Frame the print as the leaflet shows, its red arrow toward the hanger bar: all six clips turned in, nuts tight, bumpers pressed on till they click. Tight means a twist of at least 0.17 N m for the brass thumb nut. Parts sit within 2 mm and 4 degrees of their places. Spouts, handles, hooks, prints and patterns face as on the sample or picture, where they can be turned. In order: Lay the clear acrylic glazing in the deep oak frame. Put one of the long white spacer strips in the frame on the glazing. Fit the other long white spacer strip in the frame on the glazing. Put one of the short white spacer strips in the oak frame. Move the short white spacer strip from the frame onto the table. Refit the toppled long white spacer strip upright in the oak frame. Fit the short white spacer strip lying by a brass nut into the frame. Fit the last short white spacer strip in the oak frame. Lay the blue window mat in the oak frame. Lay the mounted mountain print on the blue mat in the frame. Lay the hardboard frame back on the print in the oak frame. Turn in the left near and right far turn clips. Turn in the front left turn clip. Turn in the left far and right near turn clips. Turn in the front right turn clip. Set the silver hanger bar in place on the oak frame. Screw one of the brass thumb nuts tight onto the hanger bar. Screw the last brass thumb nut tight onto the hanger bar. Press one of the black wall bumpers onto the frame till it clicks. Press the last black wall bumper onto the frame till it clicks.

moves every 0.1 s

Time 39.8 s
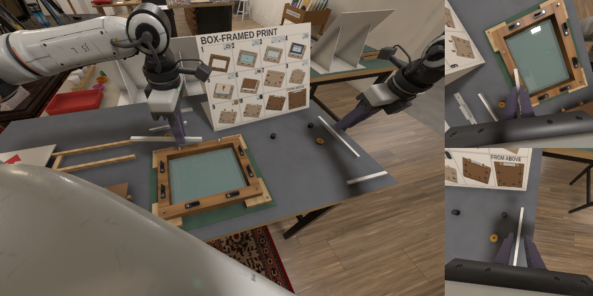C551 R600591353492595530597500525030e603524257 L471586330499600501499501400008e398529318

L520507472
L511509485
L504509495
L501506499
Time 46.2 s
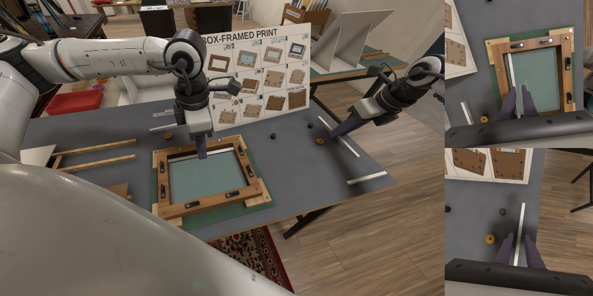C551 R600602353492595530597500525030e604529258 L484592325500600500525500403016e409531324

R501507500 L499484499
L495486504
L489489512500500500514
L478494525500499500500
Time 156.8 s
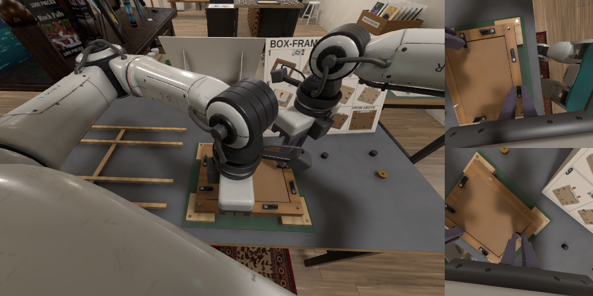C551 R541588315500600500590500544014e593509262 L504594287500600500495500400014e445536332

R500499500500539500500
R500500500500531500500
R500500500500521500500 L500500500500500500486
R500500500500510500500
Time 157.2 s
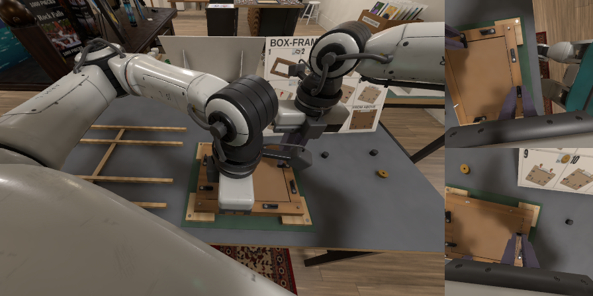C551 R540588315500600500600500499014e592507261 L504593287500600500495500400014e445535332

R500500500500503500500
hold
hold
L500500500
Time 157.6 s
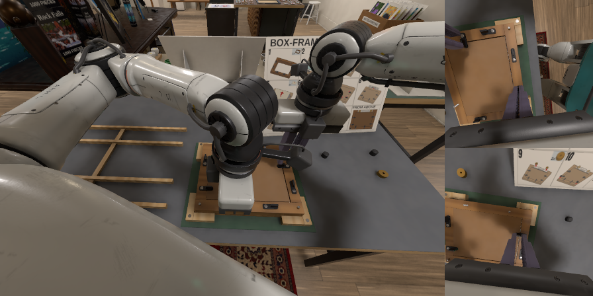C551 R541588315500600500600500496014e592507261 L504593287500600500496500400003e445535332

hold
hold
L500500502500486500500
L500500505500471500500
L498500507500458500500
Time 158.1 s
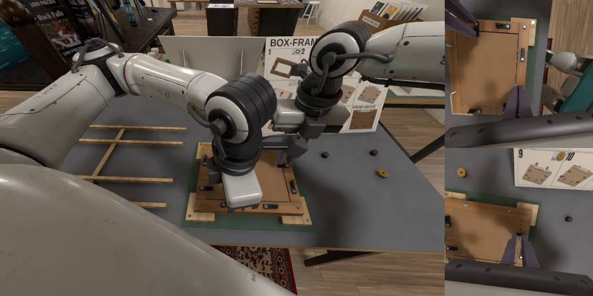C551 R541588315500600500600500496014e592507261 L504593289500600500525500403003e444535332

L497500508500448500500
L495500507500444500500
L494500506500444501500e490493501
L493500504500447501500e490494500
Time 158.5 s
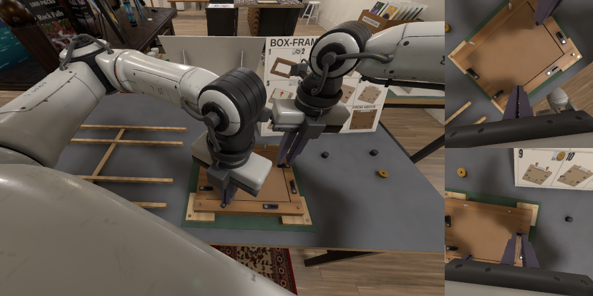C551 R540588315500600500600500496014e592507261 L502593292501600500588499453003e439534332

L493500503500453501500
L495500502500465501500
L496500501500476500500
L498500500500488500500
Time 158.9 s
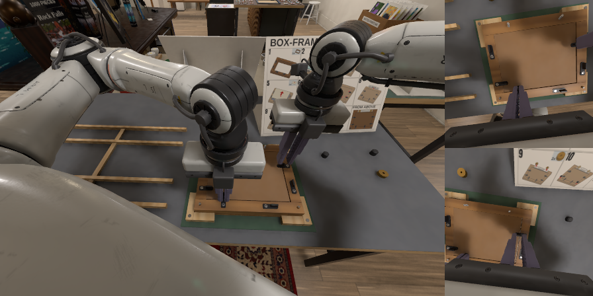C551 R540588315500600500600500496014e592507261 L500593292501600500600499498003e436533332

L499500500500496500500
L500500500
hold
L500500500500498500511
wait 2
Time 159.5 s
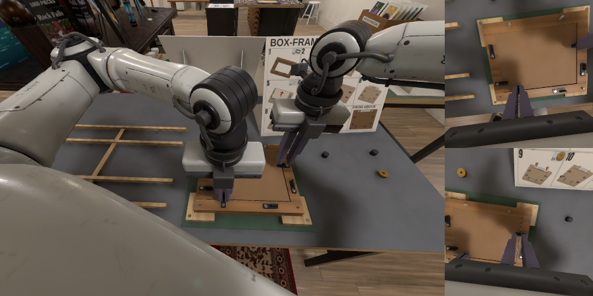C551 R541588315500600500600500496014e592507261 L500593292501600500600499499014e436533332

hold
hold
hold
R502500493 L500495501
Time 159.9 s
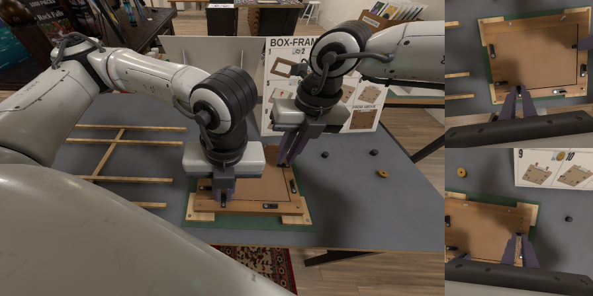C551 R541588314500600500600500496014e592507261 L500593292501600500600499500014e436533332

R504501484 L498490503
R507501474500499500500 L494488512
R509503469 L490490523
R507507476 L484494534499501500500
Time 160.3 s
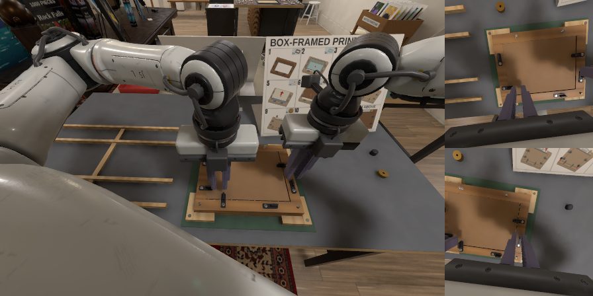C551 R544589303500600501600500497014e598505256 L497588300501600500600499500014e430531331

R503511487 L480498543500502500500
R501511495 L479501545
R501508499 L481503541500501501500
R500504500 L487507530
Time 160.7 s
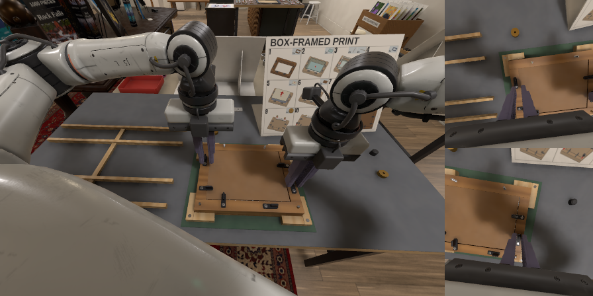C551 R544593301500600500600500497014e600506254 L488589318500600499600500498014e415533327

L492511518501501500500
R500500500 L496511508
L499508502
L501504500
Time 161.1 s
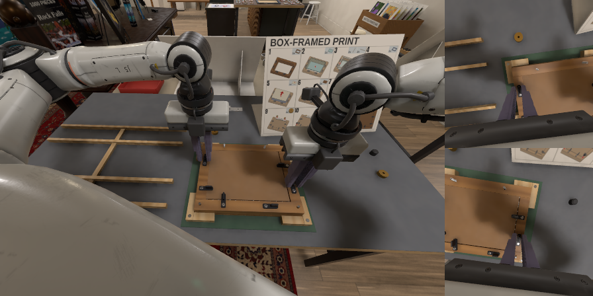C551 R544593301500600500600500497014e600507255 L487593321500600500600500497014e412535326

hold
L500500500
R500500500500500500486 L500500500500500500486
hold
L500500500
hold
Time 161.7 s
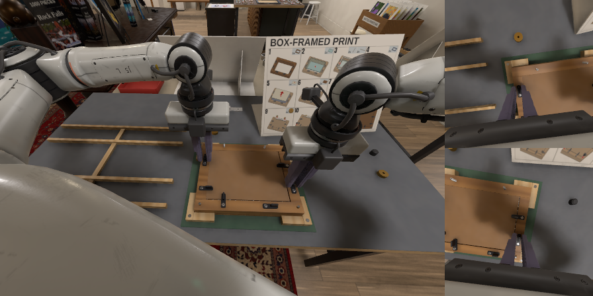C551 R544593301500600500600500497010e600507255 L487593321500600500600500497010e412535326

hold
hold
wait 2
R498500500500486500500 L501500500500513500500
R496500499500471500500e498502503 L504500499500528500500e505497502
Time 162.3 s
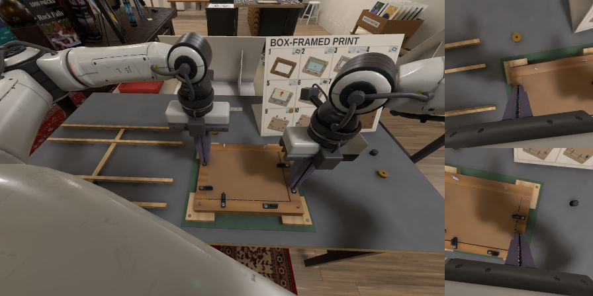C551 R544593301500600500600500505003e600507255 L487593321501600500599499489003e412535326

R494500498500458500500e499503503 L506500498500543500500
R493500496500448500500e500507503 L507500496500553500500
R494500495500443500500e502509502 L506500494500556500500
R495500493500443500500e502507501 L506500493500556499500
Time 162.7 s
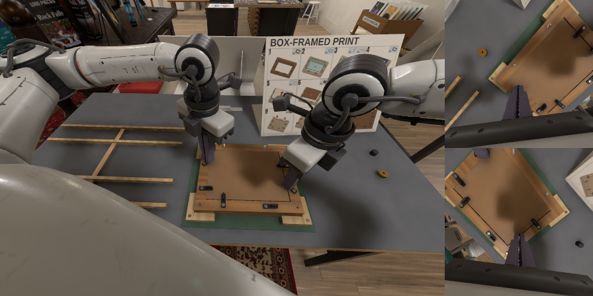C551 R541593299500600500571500571003e600510256 L490593320500600500567500425003e416535327

R497500493500447500500 L504500492500553499500
R499500493500453500500 L502500492500548499500
R500500495500465500500 L501500493499536499500
R501500497500477500500 L501500495499523500500
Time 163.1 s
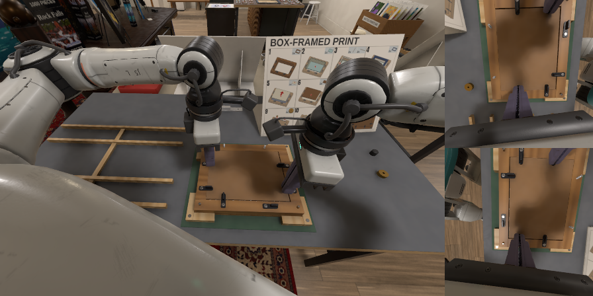C551 R539593297500600500509500600003e601512256 L491593317500600500503500400003e417536328

R501500499500488500500 L500500497499512500500
hold
R501500500500497500500 L500500498
hold
R501500500500497500511 L501500498500502500511
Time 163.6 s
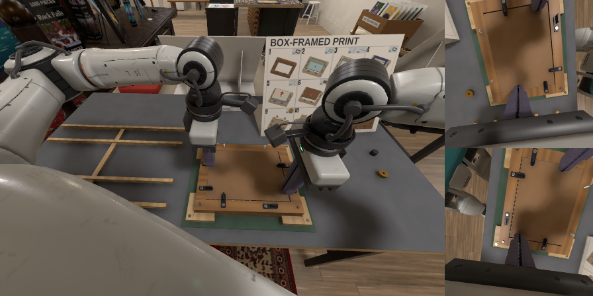C551 R539593296500600500501500600003e602513256 L491593317500600500494500400003e418536328

hold
hold
hold
R500500500500499500500 L500500499
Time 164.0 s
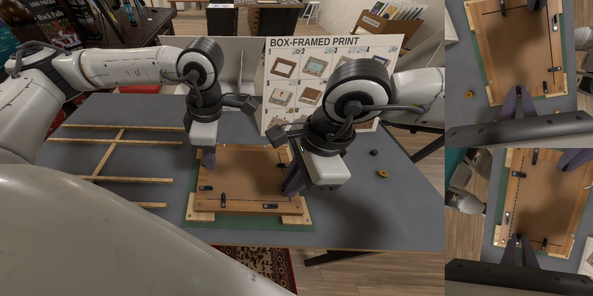C551 R540593296500600500499500600014e602513256 L491593317500600500493500400014e418536328

R500500500
hold
hold
R500493500
R502486501500500500526 L500499500
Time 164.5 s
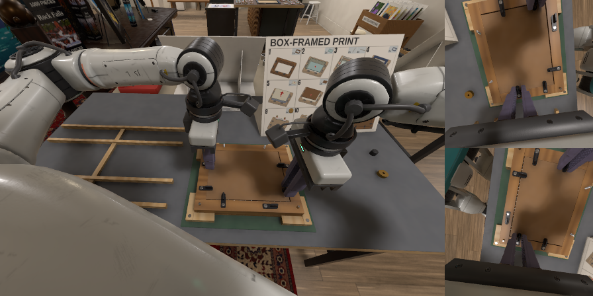C551 R540592296500600500498500600014e602512256 L491593316500600500493500400014e418536328

R513483503 L501495500
R526484505 L503490498
R540490509500501500500 L512488490
R551496511 L523489482
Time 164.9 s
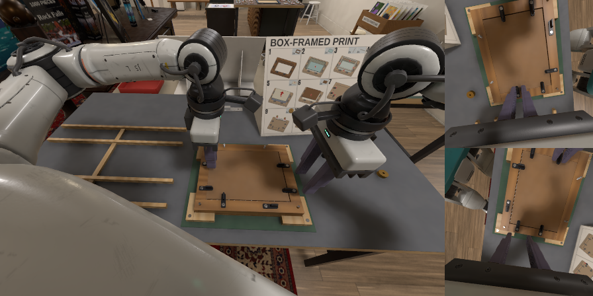C551 R551586299500600500499500600040e607511250 L493590314500600500493500400014e421534329

R556500512500501500500e512505487 L534493475500499500500e542492509
R556501512e517505479 L541498469
R556500512501502500500e515506480 L543500466500498500500
R556500512e512507484 L544500465
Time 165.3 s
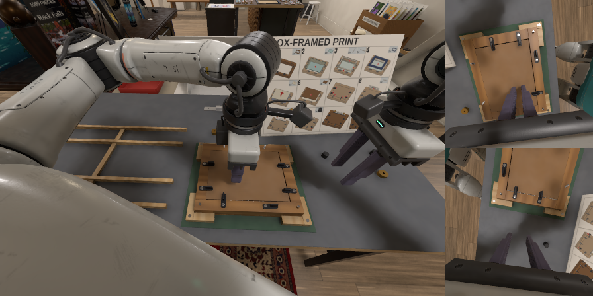C551 R575586304499600500501500600040e615514240 L510588301500600500495500400014e443532332

R556500513500501499500e508505489 L543500467
R555500513500501499500 L540502470499499499500
R555500513 L529507477
R554501512500501499500 L518511485
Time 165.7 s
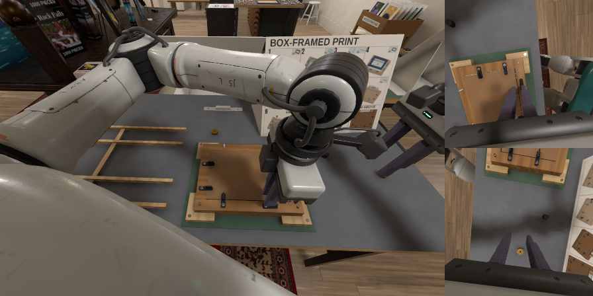C551 R600586310499600500502500600040e618517237 L527589288500600500496500400014e464531329

R545503510 L508511494
R533505508501501499500 L502509498
R517509505 L500505500
R506511502
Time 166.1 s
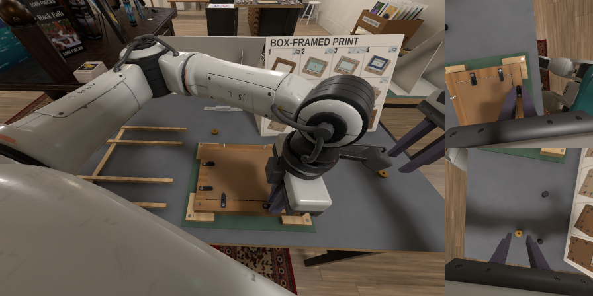C551 R615588313499600500504500600040e618520238 L529593286500600499496499400014e467533328

R501509501
R500506500
R500503500
hold
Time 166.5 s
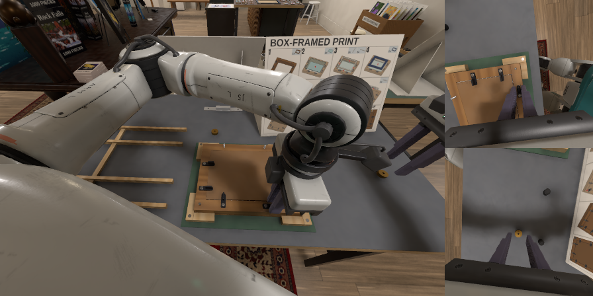C551 R616591313500600500504500600040e618521238 L529593287500600499496499400014e466533328

hold
L500500500501500500486
hold
hold
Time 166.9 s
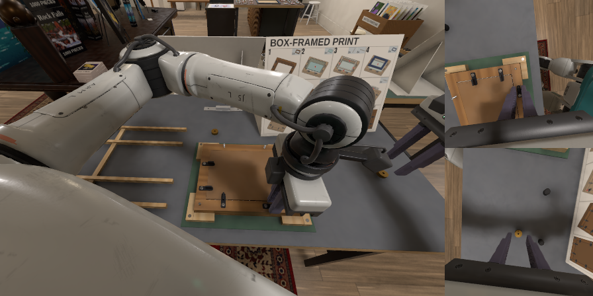C551 R615591313500600500504500600040e618521238 L529593287500600500496500400004e467533328

hold
hold
hold
L500500502500486500500
L499500505500471500500
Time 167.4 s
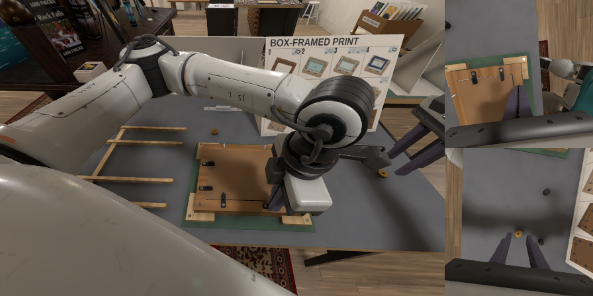C551 R615591313500600500504500600040e618521238 L529593287500600500504500400003e467533328

L498500507500458500500
L496500508500448501500
L495500508500443501500
L493500507500443501500
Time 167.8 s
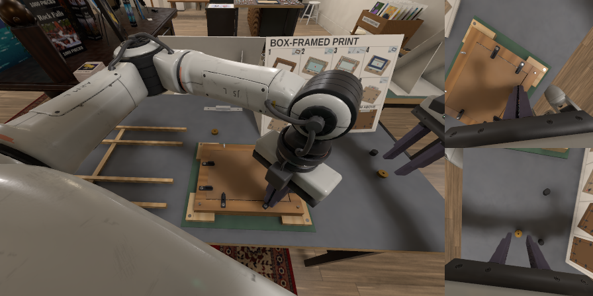C551 R615591313500600500504500600040e618521238 L528593290501600500570499429003e464533329

L493500505500447501500
L493500503500453501500
L494500502500465501500
L496500501500477501500
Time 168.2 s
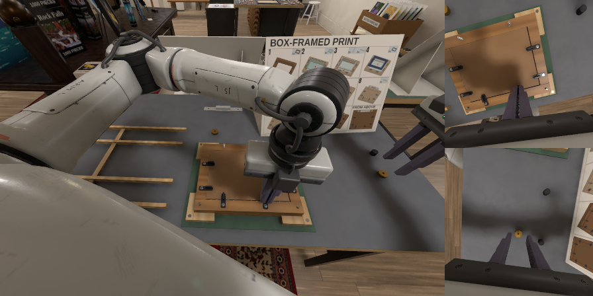C551 R615591313500600500504500600040e618521238 L525593291501600500599499490003e461532330

L497500501500488501500
hold
hold
L500500500500500500500
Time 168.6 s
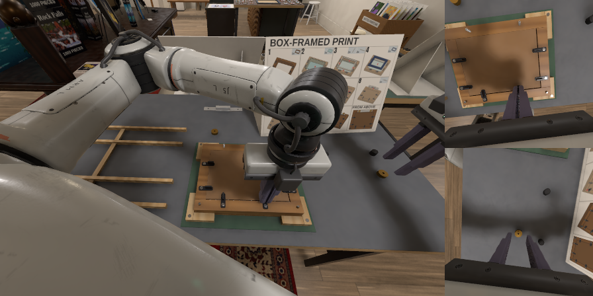C551 R615591313500600500504500600040e618521238 L525593291500600500600500498003e460532330

hold
hold
hold
L499500500500499500511
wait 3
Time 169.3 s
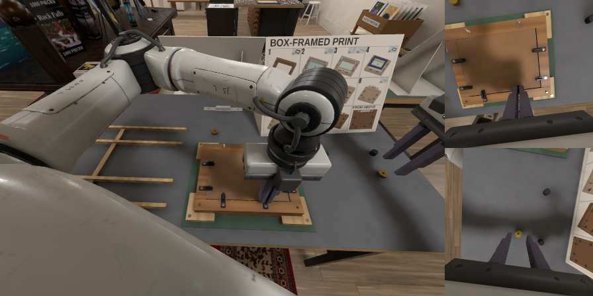C551 R615591313500600500504500600040e618521238 L525593291500600500600500498014e460532330

hold
hold
L501500500
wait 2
L499493501500498500500
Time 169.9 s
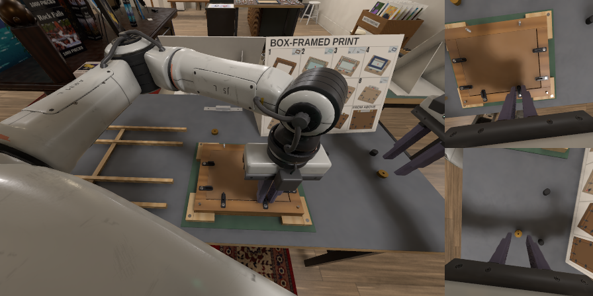C551 R615591313500600500504500600040e618521238 L525593291500600500600500498014e461532330

L498486503500499500516
L495483513500506500500
L491484526500515500500
L487490540499523500500
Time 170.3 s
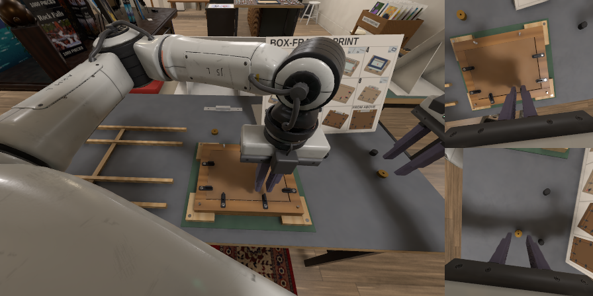C551 R615591313500600500504500600040e618521238 L523587297501600500599499489016e456529331

L484496550500529500500
L482500555500531500500
L482501555500532500500
L482500555501532500500
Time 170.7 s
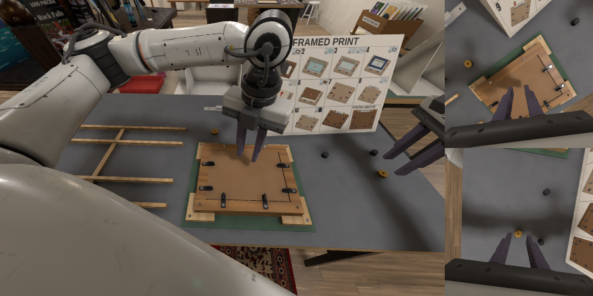C551 R615591313500600500504500600040e618521238 L515586320500600499584499446030e442531332

L483500555501532500500
L483500555501532500500
L483500555501532499500
L482500555501533499500
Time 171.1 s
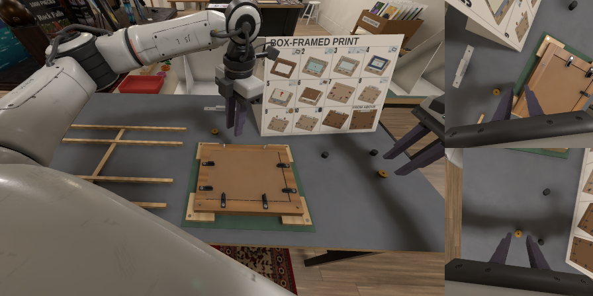C551 R615591313500600500504500600040e618521238 L507586345500600499550499413030e435532332

L482500555501532500500
L484500555501530500500
L487500555501527500500
L492500553501519500500
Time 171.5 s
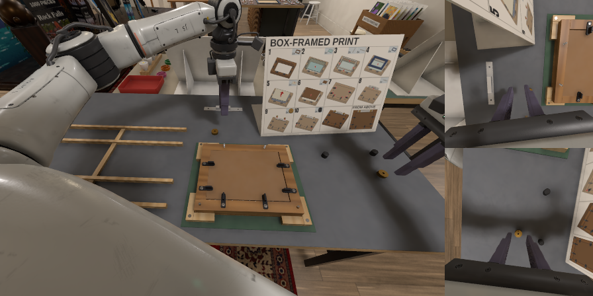C551 R616591313500600500504500600040e618521238 L500586370500600499507499400030e437531332

L497499551502511500500
L500501545502505500500
L502504537
L503507526
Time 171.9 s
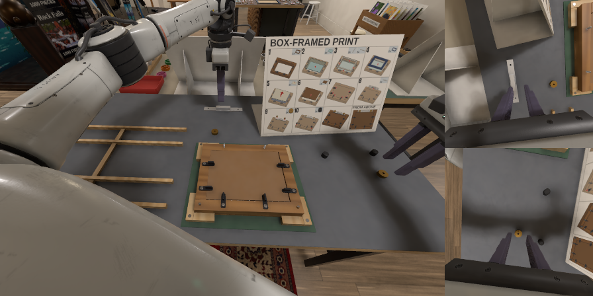C551 R615591313500600500504500600040e618521238 L499587389500600498497498400030e453529331

L503509513
L502510504
L501508501
L501505501
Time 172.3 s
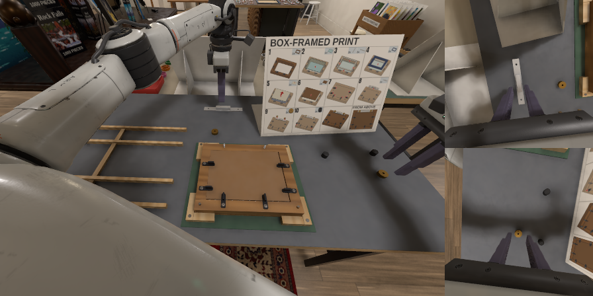C551 R615591313500600500504500600040e618521238 L499591392500600499497499400030e458530330

hold
hold
hold
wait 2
L501503499500501500500
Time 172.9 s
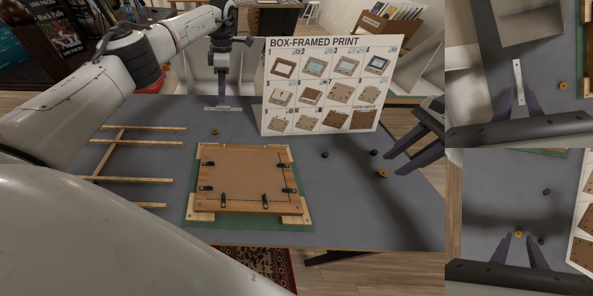C551 R615591313500600500504500600040e618521238 L499591392500600500497500400030e458530330

L502507499
L503513499
L503517499
L502519500
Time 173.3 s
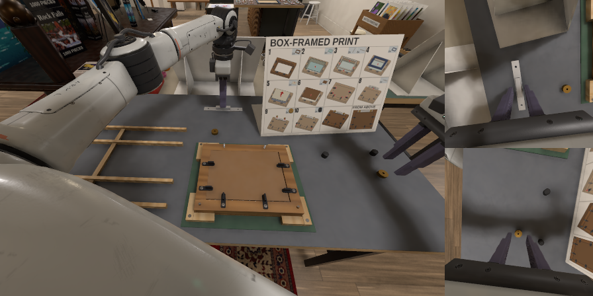C551 R615591313500600500504500600040e618521238 L501598392500600500496500400030e458533330

L500517500
L500512500
L500507500
hold
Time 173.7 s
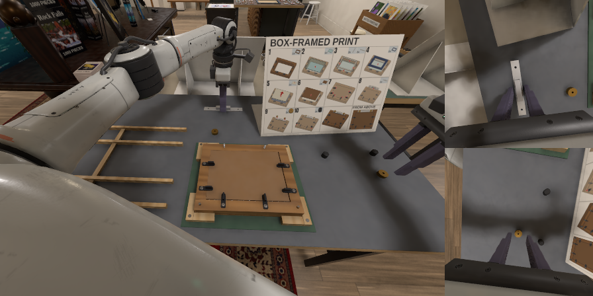C551 R615591313500600500504500600040e618521238 L501602392500600500496500400030e458536330

hold
L500500500500501500478
hold
hold
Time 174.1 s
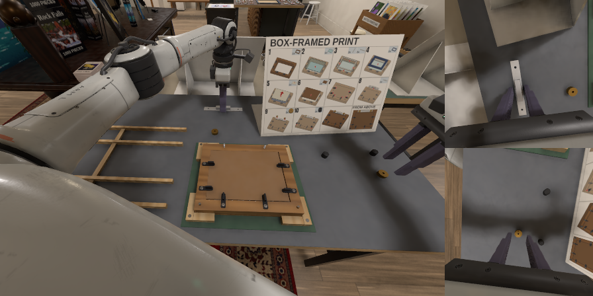C551 R615591313500600500504500600040e618521238 L501602392500600500495500400030e458536330

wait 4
L500500500500500500494
hold
hold
L500492500
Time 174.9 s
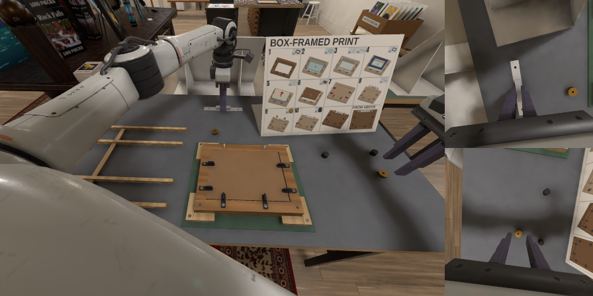C551 R615591313500600500504500600040e618521238 L501602392500600500495500400013e458536330

L500483500
L500472499
L500467496
L500470485
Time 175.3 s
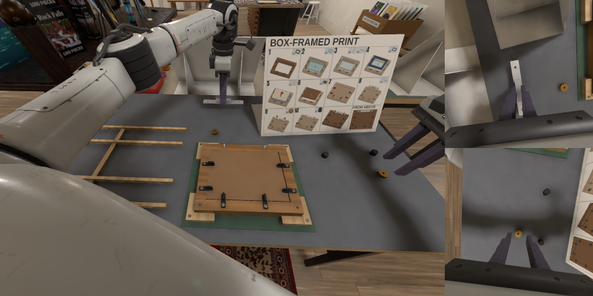C551 R615591313500600500504500600040e618521238 L501591391500600500495500400013e457530331

L499479472
L498490460
L498497453
L502500448
